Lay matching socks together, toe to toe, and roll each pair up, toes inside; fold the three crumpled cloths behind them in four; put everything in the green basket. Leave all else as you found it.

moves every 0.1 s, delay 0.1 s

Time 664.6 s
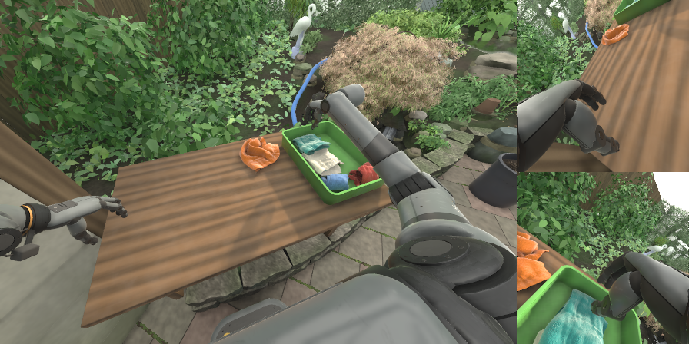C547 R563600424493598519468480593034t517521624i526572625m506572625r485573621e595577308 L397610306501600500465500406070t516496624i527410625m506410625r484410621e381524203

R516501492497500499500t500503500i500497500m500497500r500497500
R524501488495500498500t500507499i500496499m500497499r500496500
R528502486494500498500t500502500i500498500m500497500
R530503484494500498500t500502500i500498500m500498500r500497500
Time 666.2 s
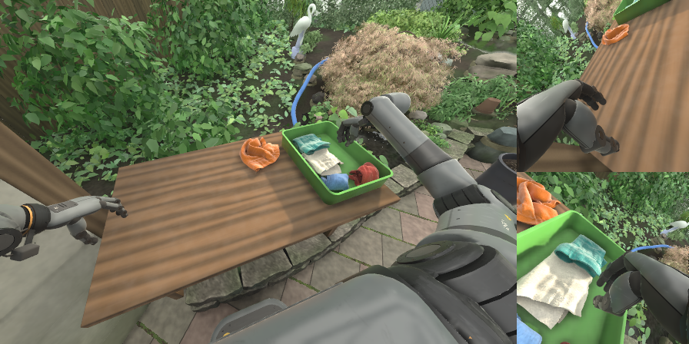C547 R598610401503600493467508594017t517531624i525564624m506564625r486563621e610572294 L397610306501600500465500406070t516496624i527410625m506410625r484410621e381524203

R512511490497500499500t500505499i500498500m500499500
R509509492498500499500t499497501i500501501
R507507493498500499500t500503499i500498499m500499499
R504504496t501510497i499494498m500496499
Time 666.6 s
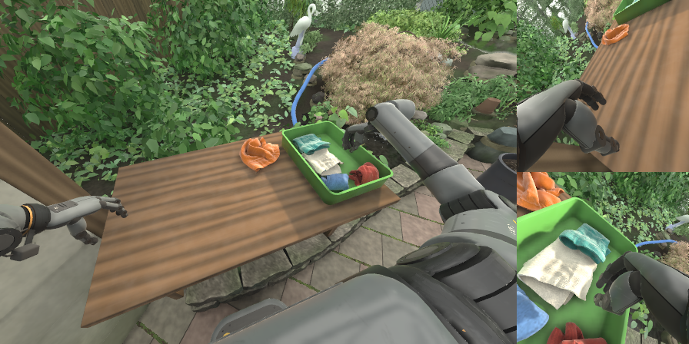C547 R603615396504599488468512594010t517535623i525561624m506562624r486562621e612573291 L397610306501600500465500406070t516496624i527410625m506410625r484410621e381524203

Rt500498500i500499500m500499500
Rt500495502i500502501
Rm500502501
R500500500
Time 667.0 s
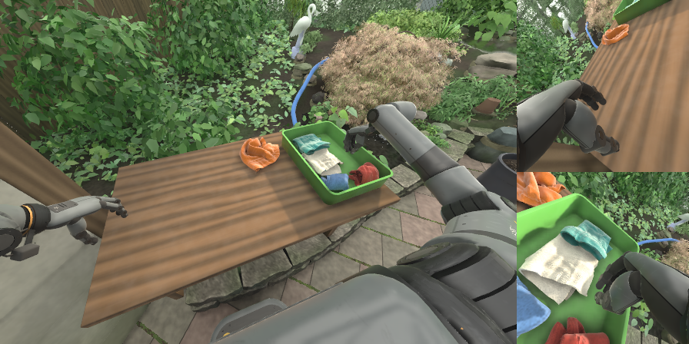C547 R604616395504599487468514594007t517536622i525559624m506560624r486562621e612573291 L397610306501600500465500406070t516496624i527410625m506410625r484410621e381524203

R499502499501499497500t500499500
R497505498502499494500
R495508497503499492500
R495509496503499491500
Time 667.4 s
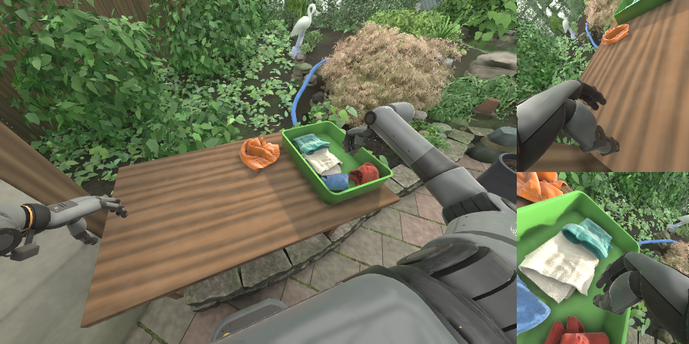C547 R604617395509599489467514594012t517532624i525561624m506561624r486562621e612573290 L397610306501600500465500406070t516496624i527410625m506410625r484410621e381524203

R495510496502499492500
R497511497502499494500
R498511499
R499512499
